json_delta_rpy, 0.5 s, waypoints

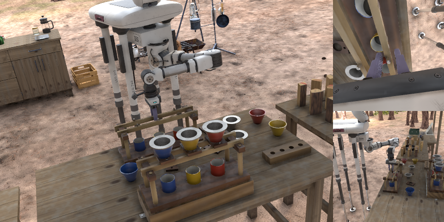R 512 -226 167, -1 1 -100, -98 22 1, 28. Base. Camera 1988 -958 1010, -79 43 -45, 53 84 -12

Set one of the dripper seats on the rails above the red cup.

{"arm": {"position": {"x": 8.9, "y": 18.9, "z": 50.3}, "rotation": {"roll": 0.0, "pitch": -0.1, "yaw": -6.0}, "grip": 0.62}, "base": {"forward": 0.1, "left": -0.2, "turn_left": 0.0}}
